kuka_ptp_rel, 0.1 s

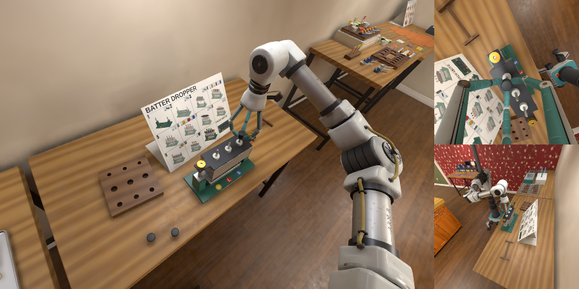R joints 93 79 -73 77 -95 108 64, 475 -565 1092, 0 -1 -100, -40 92 -1, 21, tips 0 -17 198, 14 9 198, -15 9 198. Torso joints 379. Base. Camera 266 -92 1627, 34 -53 -78, -73 -67 13

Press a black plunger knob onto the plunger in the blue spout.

PTP_REL {A1 -0.53, A2 -0.04, A3 -0.19, A4 -0.28, A5 0.04, A6 -0.70, A7 -0.21}
GRIP(6.3)
